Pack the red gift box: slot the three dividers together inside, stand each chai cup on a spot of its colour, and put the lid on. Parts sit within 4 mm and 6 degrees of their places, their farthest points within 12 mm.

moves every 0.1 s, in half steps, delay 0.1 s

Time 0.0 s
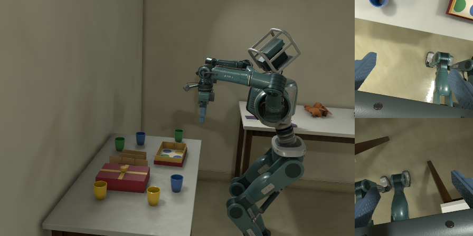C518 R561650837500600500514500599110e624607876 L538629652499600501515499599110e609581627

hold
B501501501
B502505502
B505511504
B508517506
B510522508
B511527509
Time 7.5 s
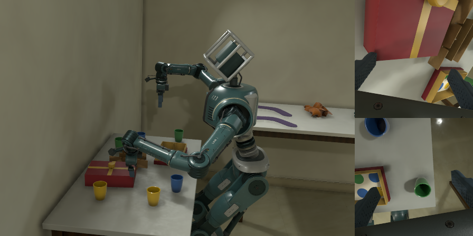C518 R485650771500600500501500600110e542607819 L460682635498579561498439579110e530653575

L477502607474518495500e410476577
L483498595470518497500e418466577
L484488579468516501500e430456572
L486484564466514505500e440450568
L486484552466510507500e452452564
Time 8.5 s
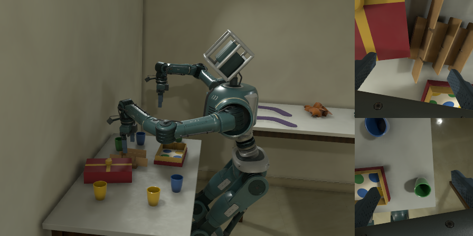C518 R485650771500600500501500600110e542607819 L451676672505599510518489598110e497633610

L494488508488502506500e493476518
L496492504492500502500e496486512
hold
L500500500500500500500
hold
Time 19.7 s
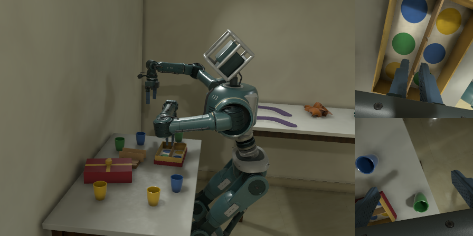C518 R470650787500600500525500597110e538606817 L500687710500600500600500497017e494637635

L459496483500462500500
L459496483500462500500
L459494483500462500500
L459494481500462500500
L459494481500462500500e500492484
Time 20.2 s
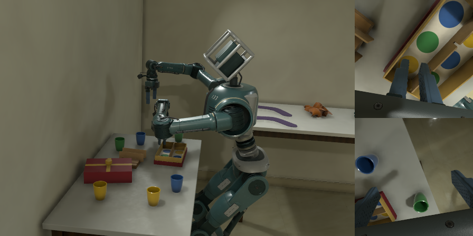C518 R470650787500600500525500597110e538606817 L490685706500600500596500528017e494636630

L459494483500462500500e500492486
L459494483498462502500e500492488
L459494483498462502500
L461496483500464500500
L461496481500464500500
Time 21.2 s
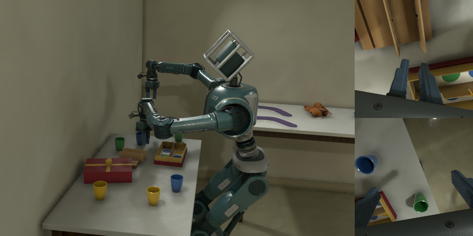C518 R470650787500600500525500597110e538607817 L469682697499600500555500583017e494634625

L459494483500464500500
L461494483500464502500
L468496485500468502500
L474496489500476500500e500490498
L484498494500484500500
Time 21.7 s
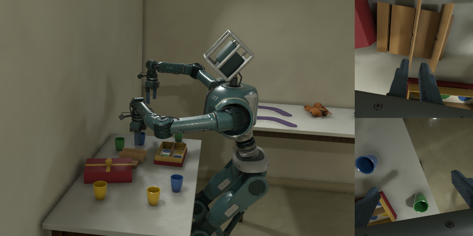C518 R470650787500600500525500597110e538607817 L458681692499600500523500597017e494634625

hold
L500500500
hold
hold
L500518500
L500536500
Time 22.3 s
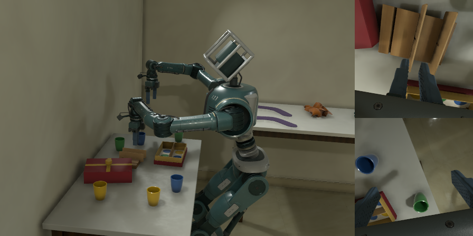C518 R470650787500600500525500597110e538607817 L457680691499600500518500598017e494632625

L500550500
L500550500
L500548500
L500544498
L500538498
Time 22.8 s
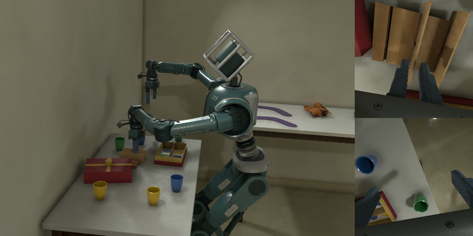C518 R470650787500600500525500597110e538607817 L457692691499600500518500598017e495638626

L500532496
L500518498
L500508498
hold
L500500500500500500483
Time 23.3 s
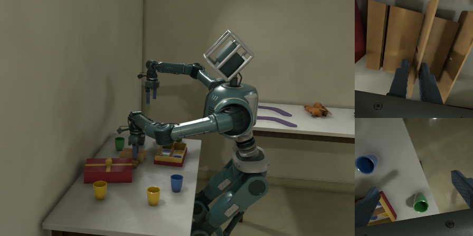C518 R470650787500600500525500597110e538607817 L457698691499600500518500598017e495642626

hold
hold
hold
hold
hold
L500474500
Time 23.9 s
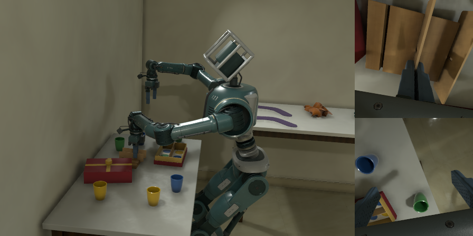C518 R470650787500600500525500597110e538607817 L457698691499600500518500598002e495642626

L500448500
L504428502e492458496
L510424508
L535442519
L559468532
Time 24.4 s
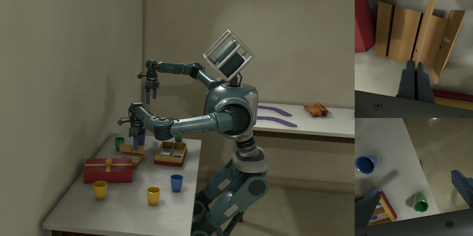C518 R470650787500600500525500597110e538606817 L458685691499600500518500598002e494635625

L581490544500498498500
L594496551
L600500553500498500500
L600500553500498500500
L600500553e499504542
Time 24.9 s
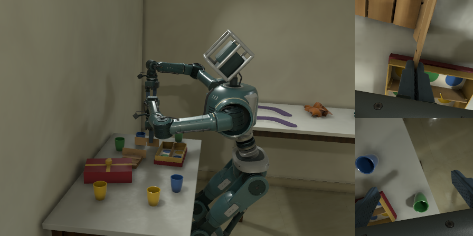C518 R470650787500600500525500597110e538607817 L479681703499600500517500599002e494635629

L600500555500498498500
L596500551
L589502547502498500500
L569506536
L547514525500498500500
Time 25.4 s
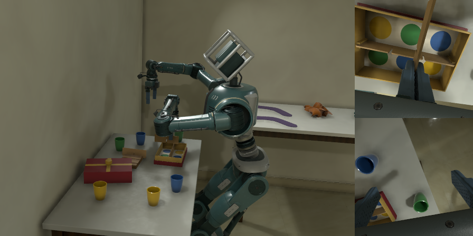C518 R470650787500600500525500597110e538606817 L504681716499600500515500599002e494637642

L522518511
L508520504
L500518500
L498516500
hold
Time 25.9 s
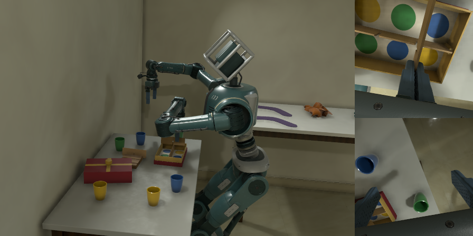C518 R470650787500600500525500597110e538606817 L511686719499600500515500599002e495640646

hold
L500500500
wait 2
L500504500
L500508500500500498500
L500510500
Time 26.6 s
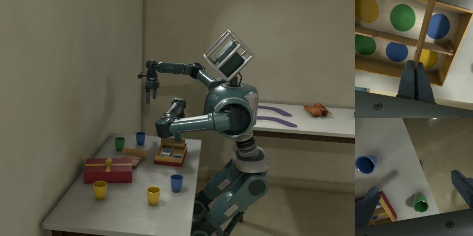C518 R470650787500600500525500597110e538606817 L510687719499600500515500599002e496641646

L500510500
L500510500
L500510500
hold
L500502500
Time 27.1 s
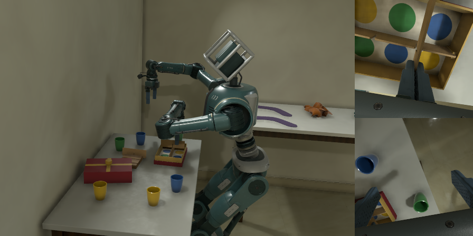C518 R470650787500600500525500597110e538606817 L510690719500600500514500599002e496642646

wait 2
L500518500
L500536498
L502546498
L502544500
L500538500
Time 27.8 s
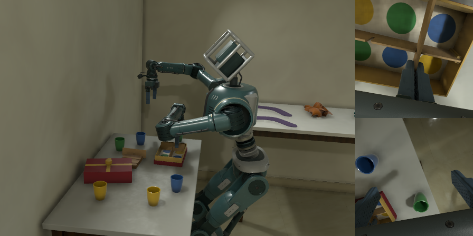C518 R470650787500600500525500597110e538606817 L510694719499600500514500599002e497645645

L500528500e502506500
L502516498
hold
hold
L500506500
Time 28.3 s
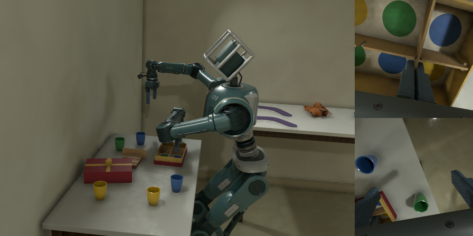C518 R470650787500600500525500597110e538606817 L510700719499600500514500599002e497646645

L500502500500500500515
hold
hold
hold
hold
hold
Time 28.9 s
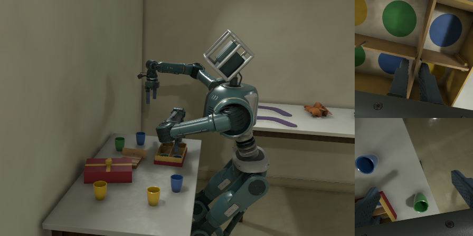C518 R470650787500600500525500597110e538606817 L510700719499600500514500599017e497647645

L500476500
L496454498
L480442495
L458444487498502500500
L431458480
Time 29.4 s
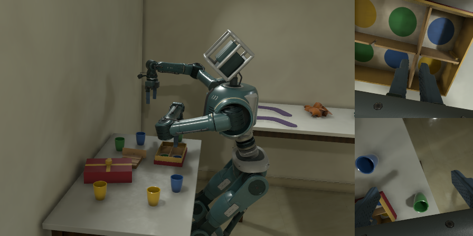C518 R470650787500600500525500597110e538606817 L508691718499600500515500599017e496643644

L413476475500502500500
L403484471
L401486469500502500500
L399486469
L399484471500502502500
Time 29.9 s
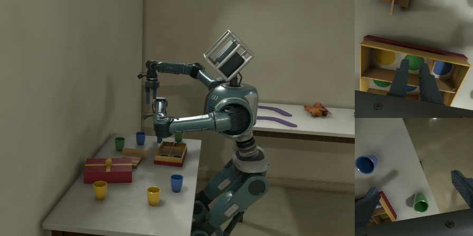C518 R470650787500600500525500597110e538606817 L484684711500600500517500599017e494637637

L401484471500502502500e496474492
L405486471
L423488476500502500500
L447492484
L474496493
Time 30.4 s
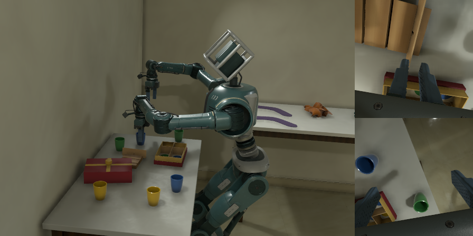C518 R470650787500600500525500597110e538606817 L461681705500600500518500598017e493632636

hold
hold
hold
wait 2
L502502500
hold
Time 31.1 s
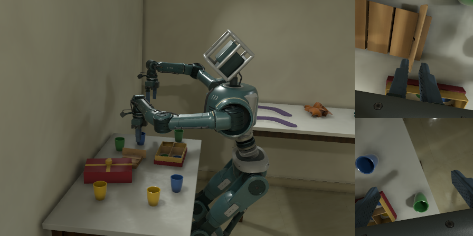C518 R470650787500600500525500597110e538606817 L459680704500600500518500598017e493632637

hold
hold
L500518500
L502536500
L502548500
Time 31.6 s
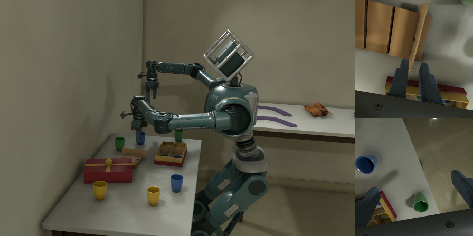C518 R470650787500600500525500597110e538606817 L460683704500600500518500598017e493633637

L500550500
L500548500
L500544498
L500538496
L500532494
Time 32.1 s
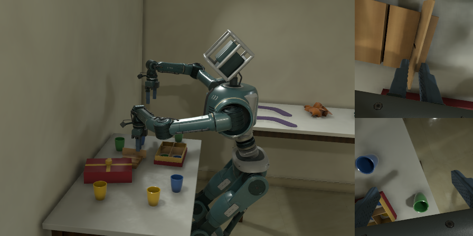C518 R470650787500600500525500597110e538606817 L460695704500600500518500598017e494639637

L500518494
hold
hold
L500498500500500500483
hold
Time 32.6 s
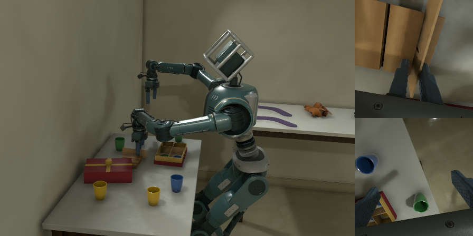C518 R470650787500600500525500597110e538606817 L460698703500600500518500598017e495641636

hold
hold
hold
hold
L500476502e496482498
L500450502e494470496
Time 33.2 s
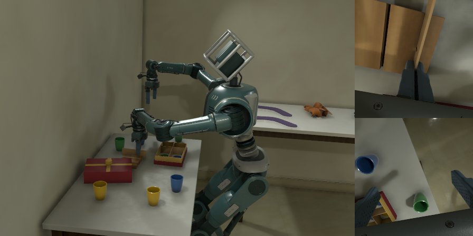C518 R470650787500600500525500597110e538606817 L459698703500600500518500598002e495641636

L504430500e492464496
L516428500e494466492
L540446499
L568470500500498500500
L592490499
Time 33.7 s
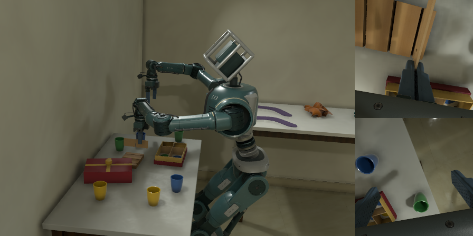C518 R470650787500600500525500597110e538606817 L464683703500600500518500598002e493634634

L606496499500498498500
L612500499500498498500e503512478
L612500499500496500500e502506490
L610500499
L602502499500498498500
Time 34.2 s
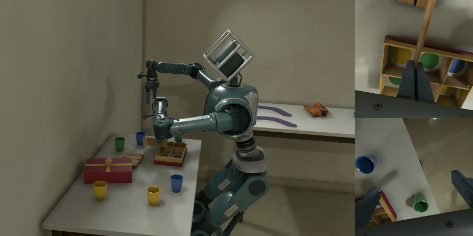C518 R470650787500600500525500597110e538607817 L490682703499600500516500599002e494636627

L580508502
L554514500
L528516501
L510518500
L502516500
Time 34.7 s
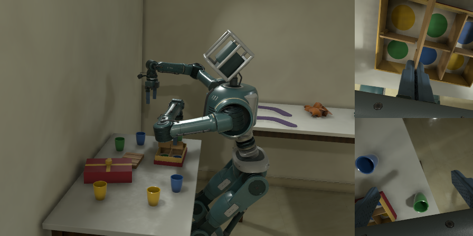C518 R470650787500600500525500597110e538607817 L508684702499600500515500599002e494639629

L498514500
hold
hold
hold
hold
L500504500
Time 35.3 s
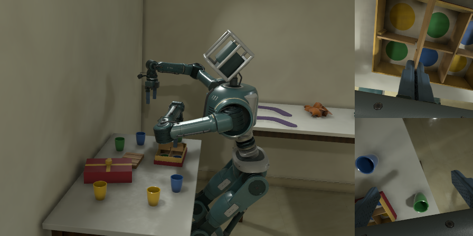C518 R470650787500600500525500597110e538607817 L508687702499600500515500599002e495641628

L500508498
L500510498
L502512500
L502512500
L500510500
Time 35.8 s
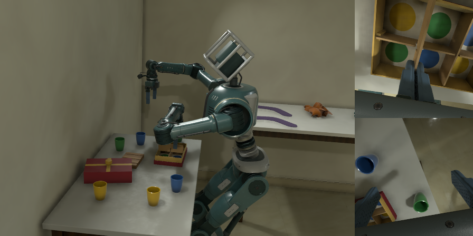C518 R470650787500600500525500597110e538607817 L508689702499600500515500599002e495642628

hold
L500502500
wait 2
L500518500
L500536500
L502546500
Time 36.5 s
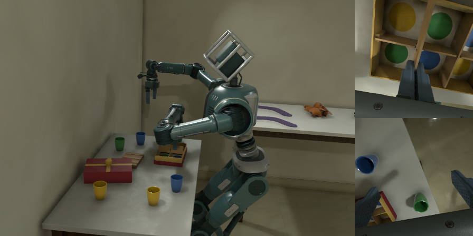C518 R470650787500600500525500597110e538607817 L508691702499600500515500599002e495643628

L502544500
L502538500
L502530500
hold
hold
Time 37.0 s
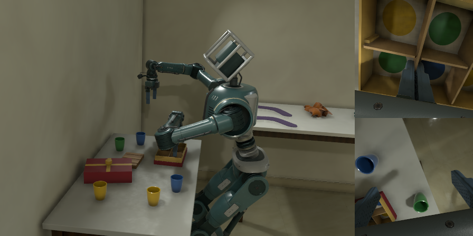C518 R470650787500600500525500597110e538607817 L508700702499600501515500599002e497648628

hold
L502508500
L502502500500500500515
hold
hold
hold
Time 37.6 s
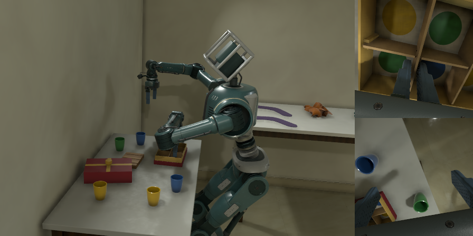C518 R470650787500600500525500597110e538607817 L508700702499600500515500599010e497648628

hold
hold
R494514484500508500461 L498476500
R489530468500518500500 L496452496e492470500
R483546453500526500500 L489436482e492462486
R478556441500534502500 L479438465e495462466
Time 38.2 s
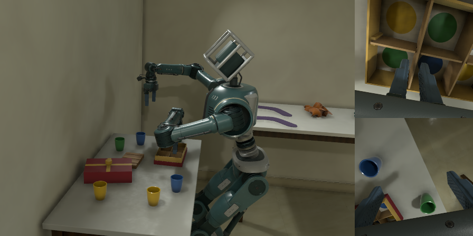C518 R468654783500600500533500594093e536607816 L508693702499600500515500599017e496645627

R476564433500538502500 L464452441
R476564433500538500500 L454472423
R478564433500536500500 L447482414
R478564433500536502500 L445484408
R478564435500536502500e453508461 L443484406
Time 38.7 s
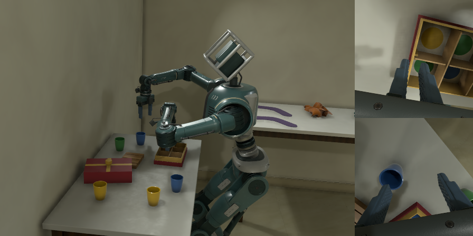C518 R462670766500600500562500578071e525609809 L497683684499600501515499599017e498638611

R476558439500536500500 L443484406
R480546449500530500500 L443484408498500500500
R487534464500520502500 L443482408
R493518482500510502500 L443482406
L443484406
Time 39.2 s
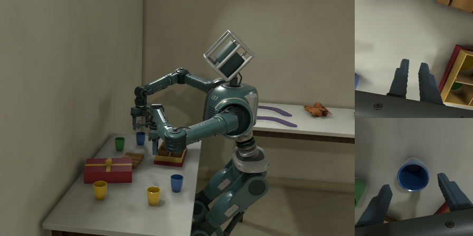C518 R458682753500600501580500560071e514611800 L484679661500600500515500599017e507634590

L445486408
L447484412e531480463
L458486429
L470490451
L485496474
